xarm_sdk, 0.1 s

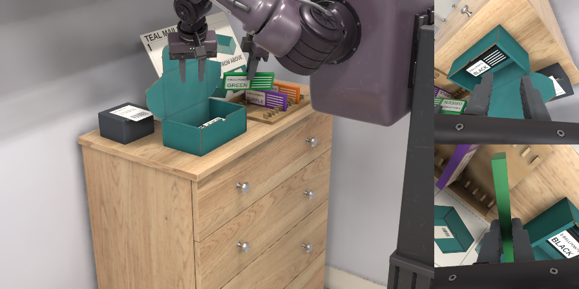R 580 -329 1099, 28 -1 -96, -73 65 -22, 12. L 499 33 1200, 30 -29 -91, 70 71 0, 32. Base. Camera -451 1144 1647, 57 -72 -40, -79 -61 -2
right.set_servo_cartesian([580.0, -328.8, 1099.2, -167.3, 10.0, -129.7])
right.set_gripper_position(92)
left.set_servo_cartesian([499.1, 32.5, 1200.0, 179.9, 24.8, 135.5])
left.set_gripper_position(247)
base.move(0.0, 0.0, 0.0)

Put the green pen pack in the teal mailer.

right.set_servo_cartesian([581.0, -270.9, 1099.9, -164.2, 9.3, -116.6])
right.set_gripper_position(69)
left.set_servo_cartesian([499.6, 32.8, 1199.8, 179.9, 24.8, 135.5])
base.move(0.0, 0.1, 0.0)
